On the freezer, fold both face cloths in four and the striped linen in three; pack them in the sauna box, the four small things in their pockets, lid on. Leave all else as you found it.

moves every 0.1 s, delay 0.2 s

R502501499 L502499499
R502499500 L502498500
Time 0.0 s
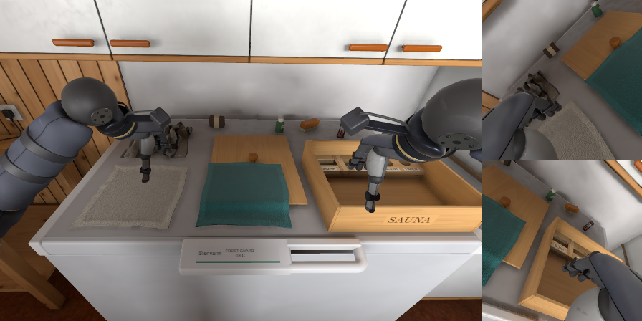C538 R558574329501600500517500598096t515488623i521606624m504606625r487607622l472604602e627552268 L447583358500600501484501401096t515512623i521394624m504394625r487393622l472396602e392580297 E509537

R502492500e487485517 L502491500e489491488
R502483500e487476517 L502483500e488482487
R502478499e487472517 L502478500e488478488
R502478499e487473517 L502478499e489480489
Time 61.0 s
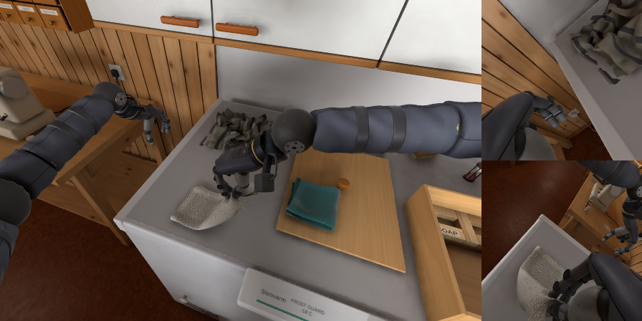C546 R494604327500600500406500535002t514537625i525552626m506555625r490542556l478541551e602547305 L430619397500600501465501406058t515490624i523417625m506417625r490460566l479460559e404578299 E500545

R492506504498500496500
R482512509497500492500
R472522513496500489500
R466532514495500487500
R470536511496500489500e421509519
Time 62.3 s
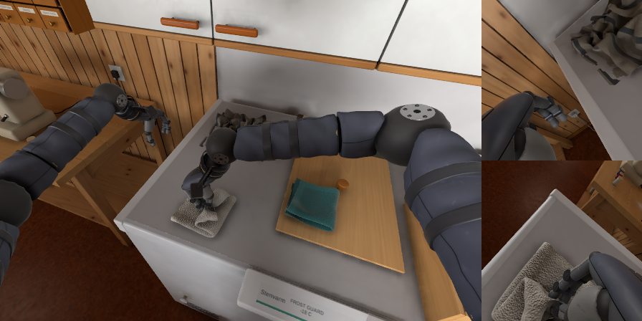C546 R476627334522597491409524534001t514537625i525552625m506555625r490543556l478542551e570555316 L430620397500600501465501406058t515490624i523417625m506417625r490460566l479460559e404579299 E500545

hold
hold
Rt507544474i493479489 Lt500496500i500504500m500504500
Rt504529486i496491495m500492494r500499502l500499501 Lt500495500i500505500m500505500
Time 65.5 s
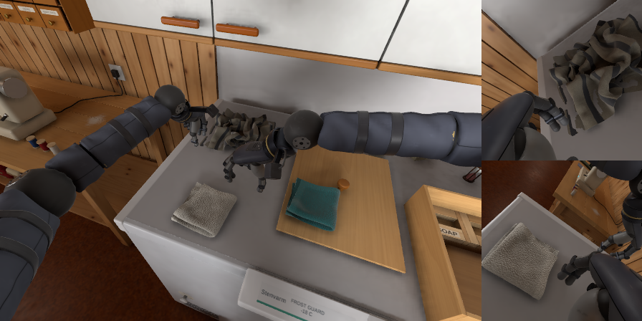C546 R503611340500600500411500545067t515506625i523588625m506588625r490540566l479539559e608550302 L464619395500600500480500402043t515482624i524424625m506425625r490460566l479461559e420580307 E500545

R553493502499504499500 L541500499500494500500
R553493502499503499500 L542501499500495500500e513498503
R553494501499503500500 L542501499500495500500
R554494501499503500500 L542500499500495500500
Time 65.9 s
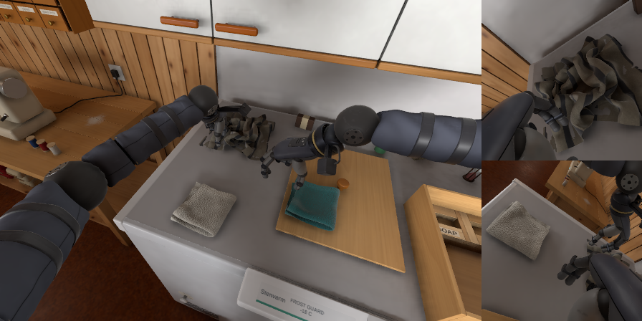C546 R528606340500600500414500551067t515506625i523588625m506588625r490540566l479539559e624550287 L485618394500600500490500401043t515482624i524424625m506425625r490460566l479461559e433580311 E500545

R554494501499503500500 L543501499500495500500
R552494502500503500500 L542501499500496500500
R549495502e506494487 L540501500500497500500
R539496501499501500500 L532501501
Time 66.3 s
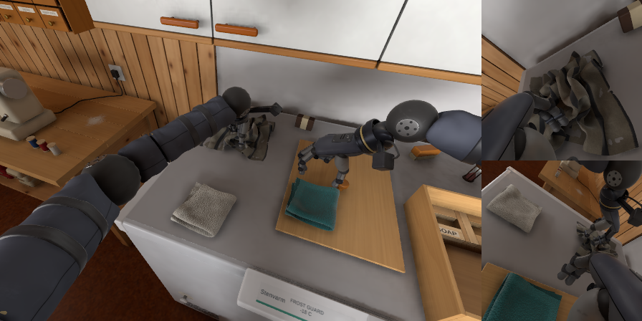C546 R549604340500600500416500555067t515506625i523588625m506588625r490540566l479539559e634552272 L500618393500600500497500400043t515482624i524424625m506425625r490460566l479461559e449578314 E500545

R527497502 L522501502e496495502
R514500501 L511502503
hold
hold
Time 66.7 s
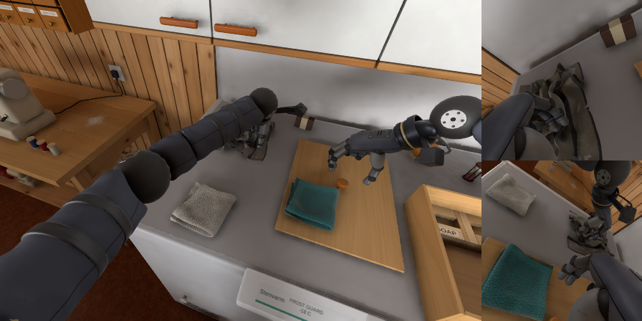C546 R568601340499600500418500557067t515506625i523588625m506588625r490540566l479539559e638552262 L516618393500600500500500400043t515482624i524424625m506425625r490460566l479461559e462574314 E500545

hold
L504513502500505500500e474506502
L505524502500510500500e471508502
R502502502 L503531502499512500500e472512501
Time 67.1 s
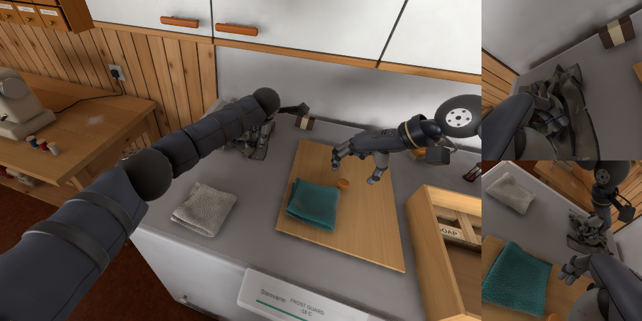C546 R569600340500600500418500557067t515506625i523588625m506588625r490540566l479539559e639552262 L517618393500600500500500400043t515482624i524424625m506425625r490460566l479461559e463574313 E500545

L503531503499511500500
L503525503500506500500
L503517502
L503510502
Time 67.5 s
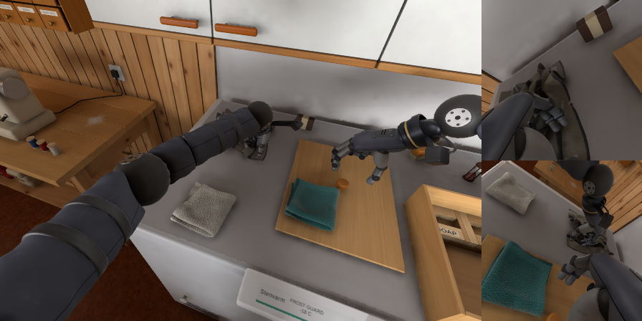C546 R569600340500600500418500557067t515506625i523588625m506588625r490540566l479539559e639552262 L517629393500600499484499401043t515482624i524424625m506425625r490460566l479461559e461577313 E500545

L502505502500500500500
R502502501
hold
Lt500496500i500504500m500504500
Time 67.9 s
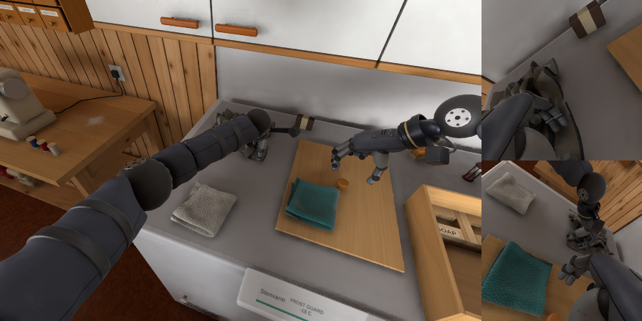C546 R569600341500600500418500557067t515506625i523588625m506588625r490540566l479539559e639552262 L518632393500600500482500402042t515482624i523424625m506425625r490460566l479461559e462579312 E500545

hold
Lt500495500i500504500m500504500
Lt500496500i500504500m500504500
Li500504500m500504500
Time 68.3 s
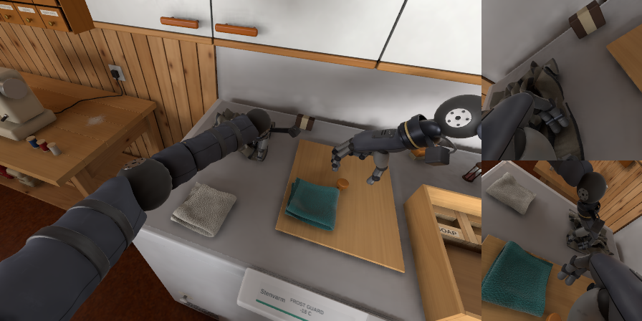C546 R569600340500600500418500557067t515506625i523588625m506588625r490540566l479539559e639552262 L518632393500600500482500402039t515480624i523426625m506427625r490460566l479461559e462579312 E500545

Lt500497500i500504500m500504500
Lt500497500i500504500m500504500
Lt500496500i500504500m500504500
Li500504500m500504500
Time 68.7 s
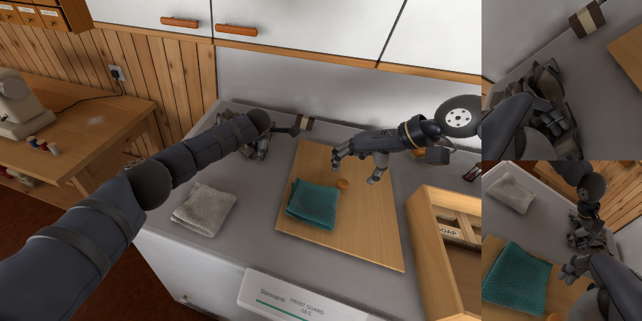C546 R569600340500600500418500557067t515506625i523588625m506588625r490540566l479539559e639552262 L518632393500600500482500402030t515477624i523431625m506432625r490460566l479461559e462579312 E500545

Lt500496500i500504500m500504500
Lt500496500i500504500m500504500
Lt500496500i500504500m500504500
Lt500496500i500504500m500504500
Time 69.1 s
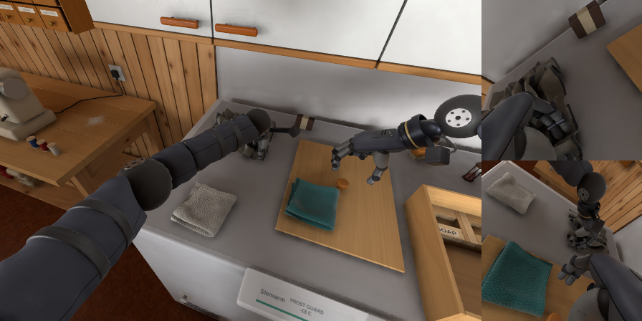C546 R569600340500600500418500557067t515506625i523588625m506588625r490540566l479539559e639552262 L518632393500600500482500402022t515474624i523436625m506437625r490460566l479461559e462579312 E500545

Lt500496500i500504500m500505500
Lt500496500i500504500m500505500
Lt500496500i500504500m500505500
Lt500495500i500504500m500505500
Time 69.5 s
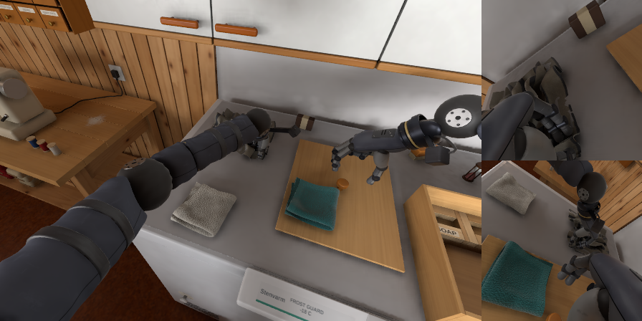C546 R569600340500600500418500557067t515506625i523588625m506588625r490540566l479539559e639552262 L518632393500600500482500402014t515470624i523440625m506442625r490460566l479461559e462579312 E500545

Lt500495500i500504500m500505500
Lt500495500i500504500m500505500
Lt500495500i500504500m500505500
Lt500494500i500505500
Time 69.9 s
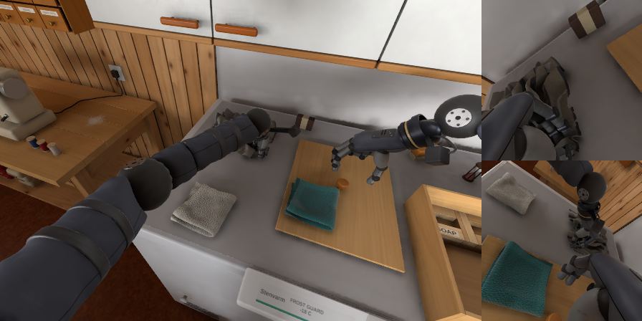C546 R569600340500600500418500557067t515506625i523588625m506588625r490540566l479539559e639552262 L518632393500600500482500402002t515465624i524446625m506449625r490460566l479461559e462579312 E500545

Lt500498499i500505499m500501499
Lt501487496i498506498m499506497r500500499
Lt503470487i496513494m498515491r500500497l500500498
Lt506456476i493520490m497522486l501500497
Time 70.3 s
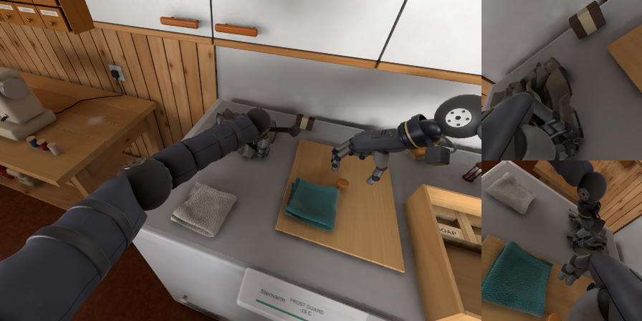C546 R569600340500600500418500557067t515506625i523588625m506588625r490540566l479539559e639552262 L518632393500600500482500402000t515465626i525449626m506450626r490460566l479461559e462579312 E500545

Lt507452472i493521488m497524484r500500497
Li492521489r500500497l501499497
Lr500500497
L502504502i493522488r500500497l500500498
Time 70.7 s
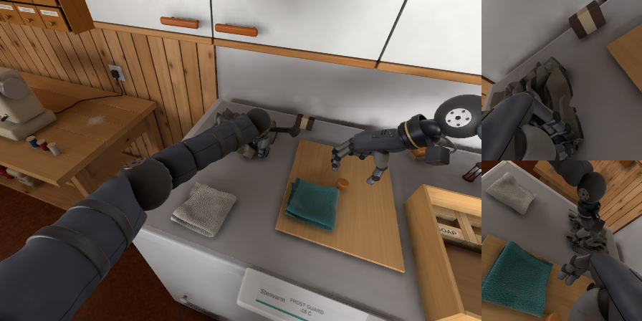C546 R569600340500600500418500557067t515506625i523588625m506588625r490540566l479539559e639552262 L518632393500600500482500402000t515464625i525451625m507450626r490460564l479461557e462579312 E500545

L501495502r500500497l500500498
L500484501l500500498
L495474494t507453471i493522488r500499498l500499498
L488470485l500499498
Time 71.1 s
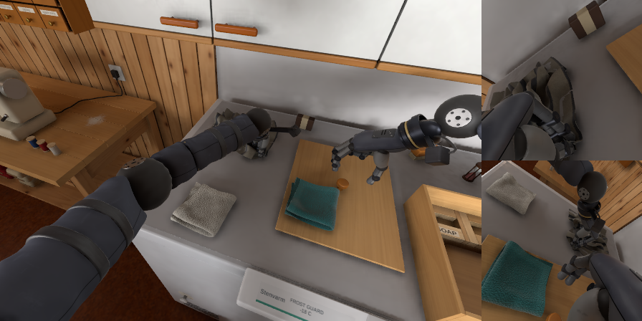C546 R569600340500600500418500557067t515506625i523588625m506588625r490540566l479539559e639552262 L518631393500600500482500402000t515463625i524451625m506451626r491460559l479460554e461579312 E500545

L482470478r499499498
L479471474r499499499l500499499e438495499
L477474471e438494496
L477477469r500498499
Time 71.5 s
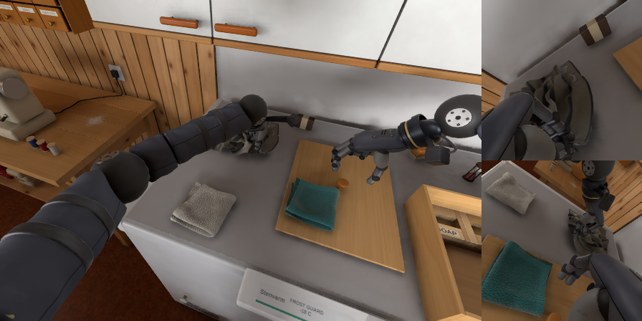C546 R569600340500600500418500557067t515506625i523588625m506588625r490540566l479539559e639552262 L512618386500600500483500402000t515463625i524451625m506451626r490459557l479459552e449576314 E500545

L476480467
L475483466
L474487465
L474490466
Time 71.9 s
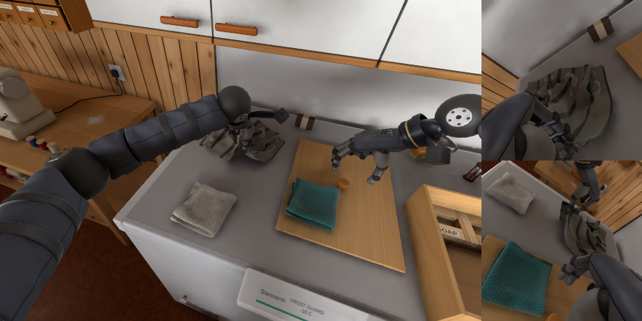C546 R569600340500600500418500557067t515506625i523588625m506588625r490540566l479539559e639552262 L501607373500600501483501402000t515463625i524451625m506451626r490457556l478458551e432573313 E500545

L479493472
L486496480
L494499490
hold
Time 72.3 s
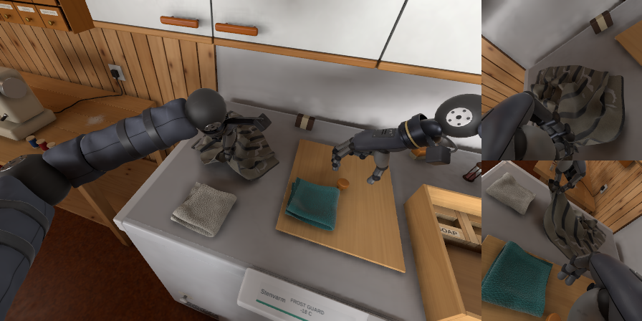C546 R569600340500600500418500557067t515506625i523588625m506588625r490540566l479539559e639552262 L491602360500600501483501401000t515463625i524451625m506451626r490457556l478458551e418573309 E500545

L502501501
hold
hold
hold
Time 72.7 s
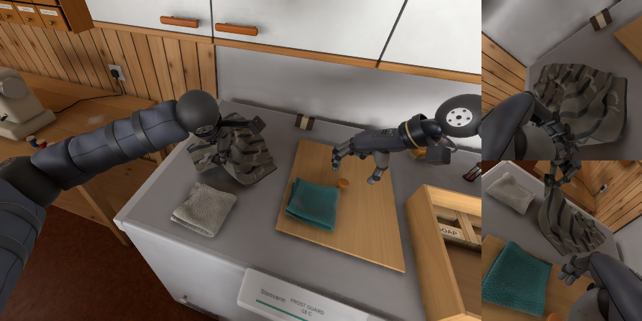C546 R569600340500600500418500557067t515506625i523588625m506588625r490540566l479539559e639552262 L488601355500600500483500402000t515463625i524451625m506451626r490457556l478458551e415573308 E500545

L501502502
hold
L502502502
Le478498489
hold
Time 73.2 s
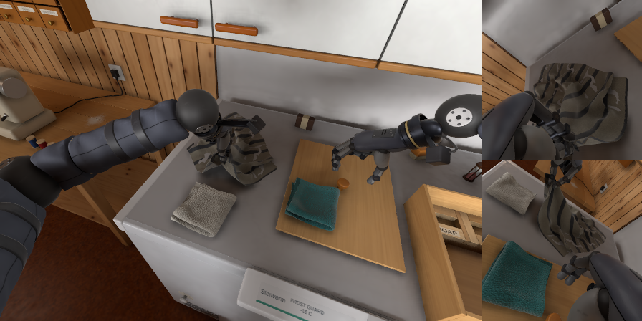C546 R569600340500600500418500557067t515506625i523588625m506588625r490540566l479539559e639552262 L488601356500600500483500402000t515463625i524451625m506451626r490457556l478458551e415573308 E500545

hold
hold
hold
R496505506500496500500t500507500i500491500m500492500
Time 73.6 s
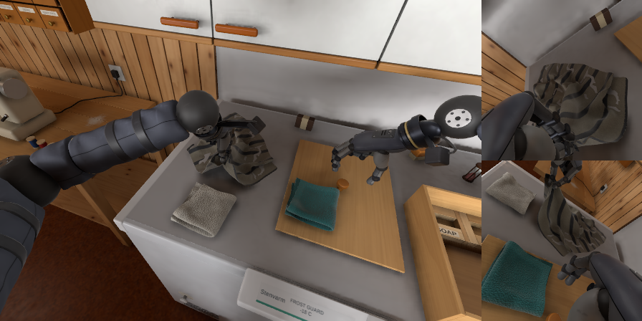C546 R569601340500600500418500557067t515506625i523588625m506588625r490540566l479539559e639552262 L488602356500600500483500402000t515463625i524451625m506451626r490457556l478458551e415573308 E500545

R489508510500491500500t500511500i500489500m500489500
R481511515500487500500t500503500i500498500m500498500
R476512519500484500500t501518497i500492499m500492498r500500498l500500498
R474514521500482500500t500503500i500497500m500497500r500500499l500500501
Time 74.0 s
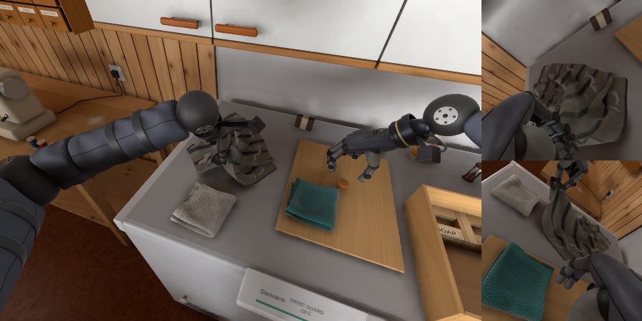C546 R566602342500600500415500552054t515512625i523580625m506581625r490540566l479539559e637552266 L488602356500600500483500402000t515463625i524451625m506451626r490457556l478458551e415573308 E500545

R474514521500482500500t500501500i500499500m500499500l500500501
R474514520500482500500i500501501m500500501r500500501
R474513520500482500500
R474514520500482500500e458500544
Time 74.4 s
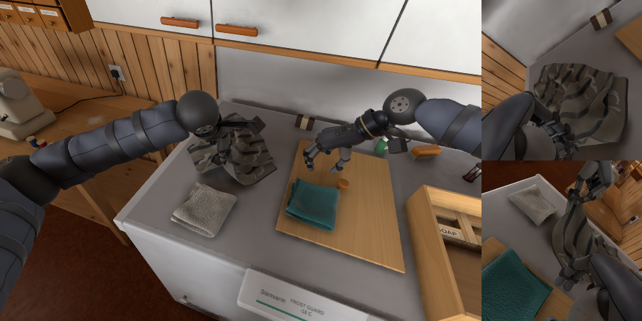C546 R553608352500600500403500525044t515518624i523577625m506577625r490540565l479539560e629555281 L488602356500600500483500402000t515463625i524451625m506451626r490457556l478458551e415573308 E500545

R474514520500482500500
R474513521500482500500
R474514520500482500500
R474514520501482500500
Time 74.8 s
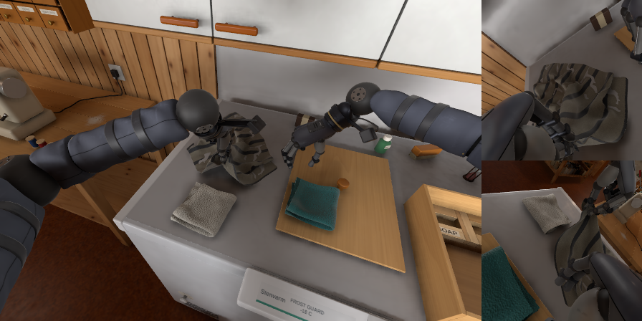C546 R541613360500600500400500497044t515518624i523577626m506576625r490540566l479539560e615558297 L488601356500600500483500402000t515463625i524451625m506451626r490457556l478458551e415573308 E500545

R473514521501483500500
R472518521500487500500
R472522521500490499500
R482526514
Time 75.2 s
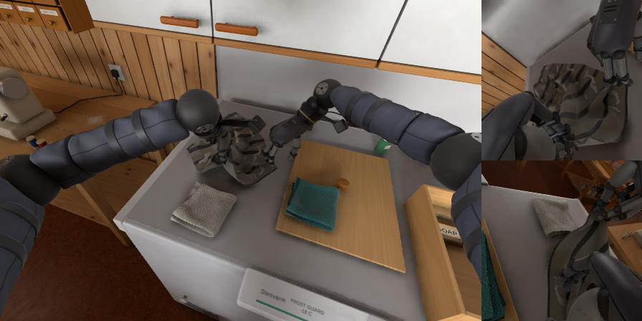C546 R529618369500600500404500471044t515517624i523577626m506576625r490540566l479539560e594563309 L488601356500600500483500402000t515463625i524451625m506451626r490457556l478458551e415573308 E500545

R494529505501499500500
R502526501
R504518500
R502510500500500500500
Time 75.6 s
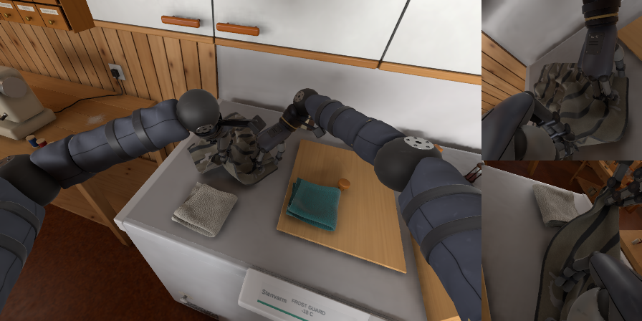C546 R523628374501600500407501464044t515517624i523577626m506576625r490540566l479539560e576569314 L488601356500600500483500402000t515463625i524451625m506451626r490457556l478458551e417573308 E500545

hold
hold
Rm500501500
Rt499500500
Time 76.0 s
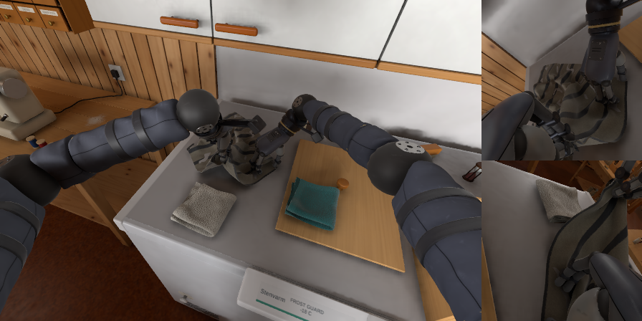C546 R522632374500600500407500464043t515517624i523576625m506576625r490540566l479539560e573571314 L488601356500600500483500402000t515463625i524451625m506451626r490457556l478458551e416573308 E500545

R503504500i501501500
R502502500 L503502501
R501498499e489491503 L503505502
R499495498i500501500 L504507503
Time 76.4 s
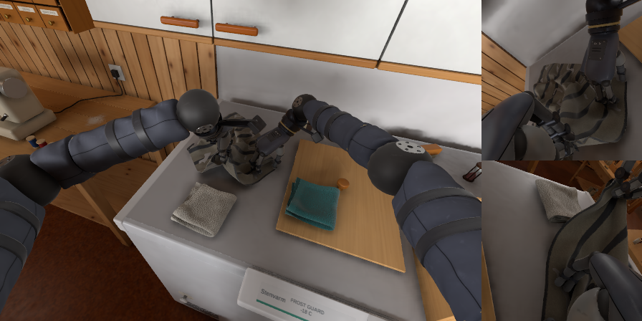C546 R522632374500600500407500464044t515518624i524576625m506576625r490540566l479539560e573571314 L488601356500600500483500402000t515463625i524451625m506451626r490457556l478458551e416573308 E500545

R496497496 L505507503
R495502494 L504506502
R498506496 L503505502
R500507499i500499500 L503504502
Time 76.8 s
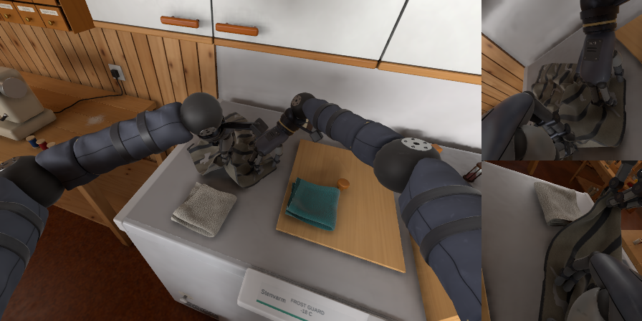C546 R520631373500600500407501464044t515517624i524577625m506577625r490540566l479539560e576569314 L490603356500600500483500402000t515463625i524451625m506451626r490457556l478458551e417574308 E500545

R500506500
R501505500
Rt501500500
hold
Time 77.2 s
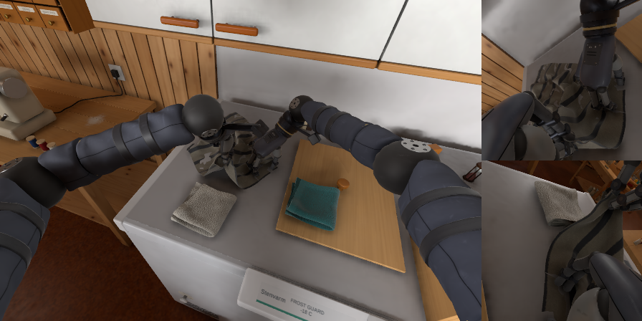C546 R520633372500600500407500464044t515517624i524576625m506576625r490540566l479539560e576570314 L490604357500600500483500402000t515463625i524451625m506451626r490457556l478458551e417574308 E500545

hold
Ri499501500
Rt501503500i500497500m500497500
Rt500505500i500495500m500495500
hold
Rt500504500i500495500m500495500
Rt500504500i500495500m500495500
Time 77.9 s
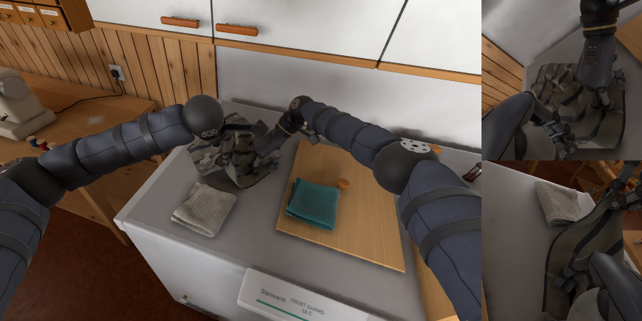C546 R520633373500600500407500464040t515519624i524574625m506574625r490540566l479539560e576571314 L490604357500600500483500402000t515463625i524451625m506451626r490457556l478458551e417574308 E500545

Rt500504500m500495500
Rt500504500i500496500m500495500
Rt500505500i500496500m500495500
Rt500505500i500496500m500495500
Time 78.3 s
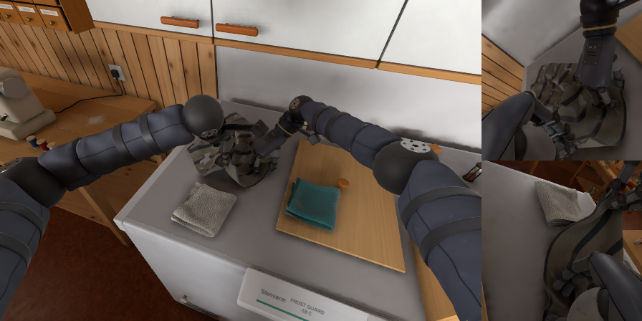C546 R520633373500600500407500464030t515523624i524568625m506568625r490540566l479539560e576570314 L490604357500600500483500402000t515463625i524451625m506451626r490457556l478458551e417574308 E500545

Rt500505500i500496500m500495500
Rt500505500i500496500m500495500
Rt500505500i500496500m500495500
Rt500505500i500496500m500495500
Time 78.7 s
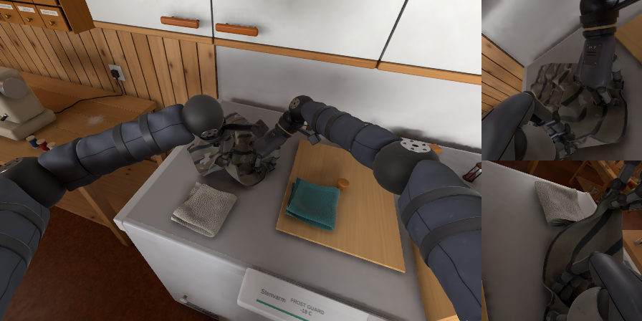C546 R520632373500600501407500464020t515527625i524563625m506561625r490540566l479539560e576570314 L490604357500600500483500402000t515463625i524451625m506451626r490457556l478458551e417574308 E500545

Rt501506500i500496500m500495500
Rt501506500i500496500m500495500
Rt501506500i500495500m500495500
Rt500506500i500495500m500495500
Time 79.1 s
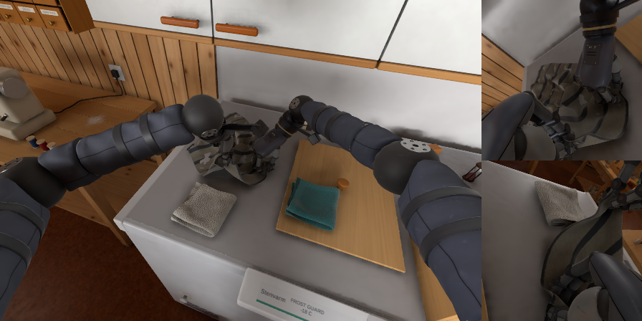C546 R520632373500600501407501464010t514532625i524558625m506555625r490540566l479539560e576570314 L490604357500600500483500402000t515463625i524451625m506451626r490457556l478458551e417574308 E500545

Rt500506500i500495500m500495500
Ri500495500m500495500
Rt500502499i499494499
Rt501512496m499495497
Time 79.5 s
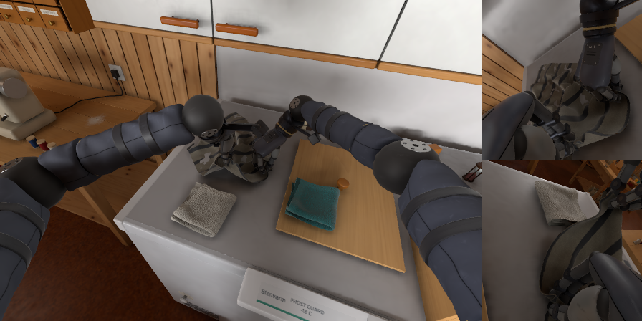C546 R520632373500600501407501464001t515536626i524553626m507551626r490540566l479539560e576570314 L490604357500600500483500402000t515463625i524451625m506451626r490457556l478458551e417574308 E500545

Rt503530488i496488494m498487492r500500498l500500498
Rt506544477i494482490m497480487r500500497l501500497
Rt507548471i493479488m497477484r500500497
Rr500500497l501501497
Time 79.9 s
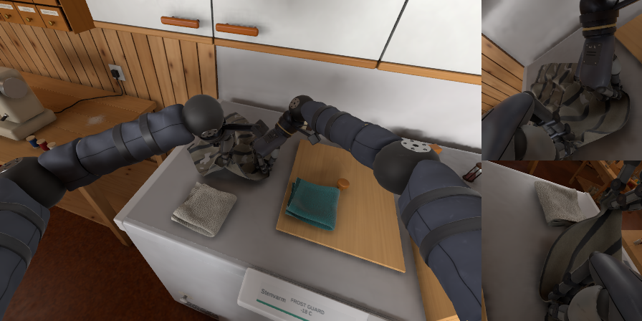C546 R520632373500600501407501464000t515537625i524550626m506549626r490540566l479539559e576570314 L490604357500600500483500402000t515463625i524451625m506451626r490457556l478458551e417574308 E500545

Rr500500497
R502504500r500500497l500500498
R501495499r500500497l500500498
R500484499l500500498
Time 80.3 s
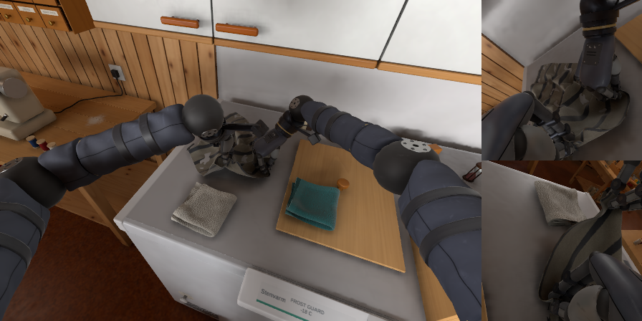C546 R520632373500600501407500464000t515540625i524550625m506549626r490540562l479540556e576570314 L490604357500600500483500402000t515463625i524451625m506451626r490457556l478458551e417574308 E500545

R501472500r500501497l500501498
R503465500l500501498
R505468501e489477505
R505475501r499501499l500501499
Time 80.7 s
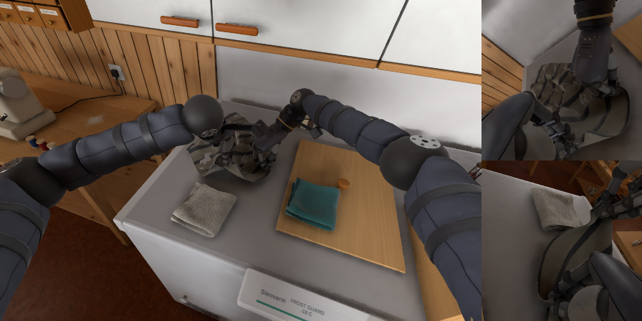C546 R519625372500600500407501464000t515540625i524550625m506549626r490540558l479540553e578567314 L490604357500600500483500402000t515463625i524451625m506451626r490457556l478458551e417574308 E500545

R503487501l500501499
R502497501r500501499
Rr500502499
hold
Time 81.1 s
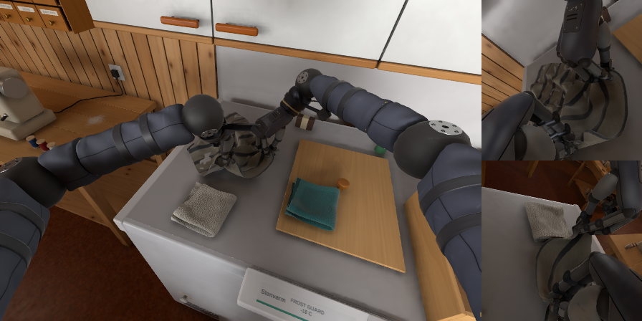C546 R521614373500600500407501464000t515540625i524550625m506549626r490542557l478542551e580561314 L490604357500600500483500402000t515463625i524451625m506451626r490457556l478458551e417574308 E500545

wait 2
R501502499
R500502498
R501502499
hold
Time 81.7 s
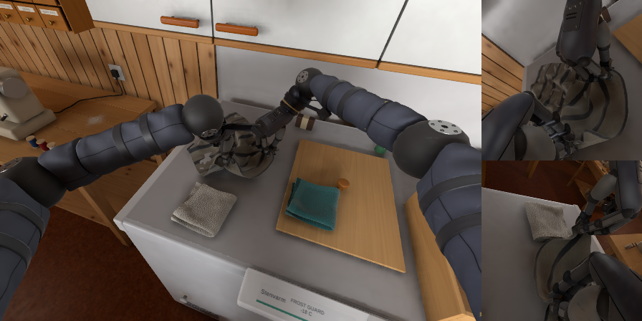C546 R521614373500600500407500464000t515540625i524550625m506549626r490543556l478542551e580561314 L490604357500600500483500402000t515463625i524451625m506451626r490457556l478458551e417574308 E500545

hold
hold
R502496501500504501500 L500498503500501500500
R503490502501508501500 L498493505501502500500
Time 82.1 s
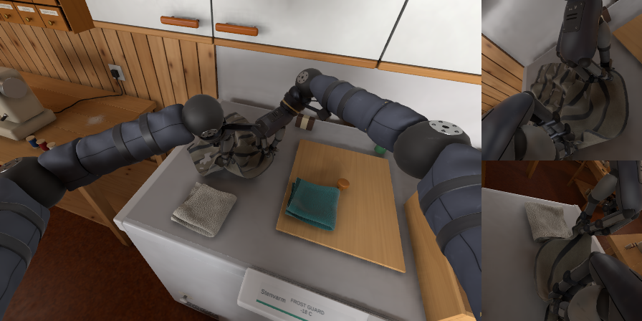C546 R521614373500600500407500464000t515540625i524550625m506549626r490543556l478542551e580561314 L490604357500600500483500402000t515463625i524451625m506451626r490457556l478458551e417574308 E500545

R504484504502513501500 L495488507502503501500
R504480505502516502500 L494485509502504501500
R504478505502517502500 L493483510502504501500
R504478506502517502500 L493484510502504501500
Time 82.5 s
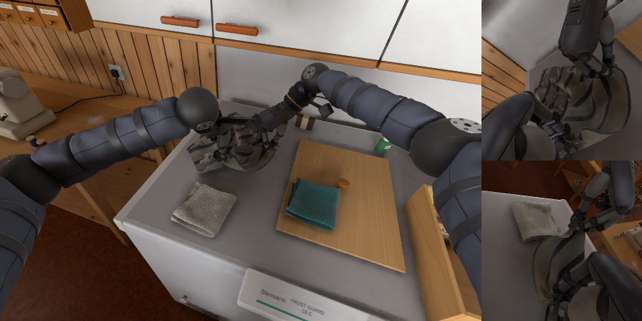C546 R521609374500600502403500476000t516540625i524550625m506549626r490543556l478542551e586559313 L488601359499600502480501402000t515463625i524451625m506451626r490457556l478458551e416572308 E500545

R505479506502518502500e502481500 L493484510502504500500
R504479506502518503500e501479500 L493484509502504500500
R504479505502517502500e499478499 L493485509502504501500
R505479506502517502500e496477500 L493485509502504501500
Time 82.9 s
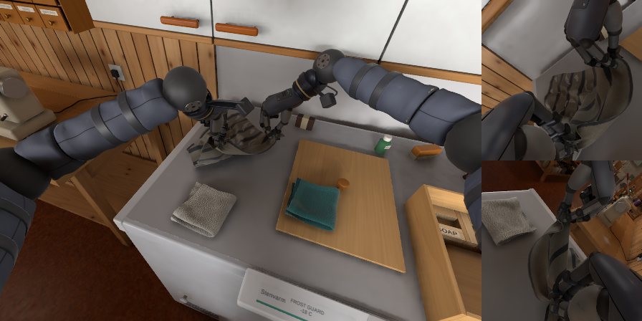C546 R522599376498600505400498502000t516540625i524550625m506549626r490543556l478542551e595553309 L484593363499600505474504404000t514463625i524451625m506451626r490457556l478458551e413569308 E500545

R505479506502518502500 L493484510502504501500
R504478506502518502500 L493483510503504501500
R504477506502517502500 L493483511503504501500
R503476505502517502500 L493481512502505500500
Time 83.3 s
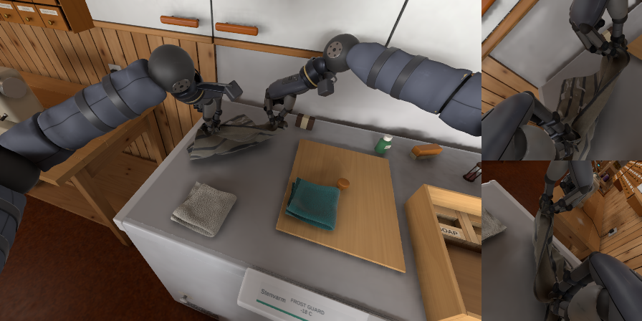C546 R524588379497599510405494532000t516540625i524550625m506548626r490543556l478542551e601546306 L480584367497600509467508406000t514463625i524451625m506451626r490457556l478458551e411565307 E500545

R503473505503518502500 L493477513503506500500e476490487
R502471505503518502500 L493474514504507501500
R501467505503517501500 L493470516504509501500
R501464504504517501500e476461500 L492467519504510501500
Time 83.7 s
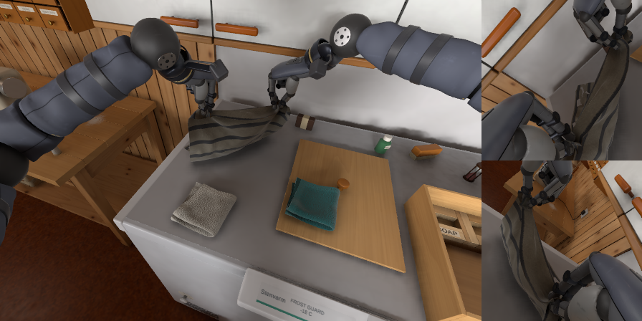C546 R524576382497599514418490556000t516540625i525550625m506548626r490543556l478542551e604537302 L476575373498599514460512409000t514463625i524451625m506451626r490457556l478458551e410560307 E500545

R500460504505517501500e473458498 L492462522505511500500
R499457503506517501500e469459498 L492459523506512500500
R498456502506516501500e466461498 L492457524506513501500
R498456502506516501500e463462498 L492456524506514501500
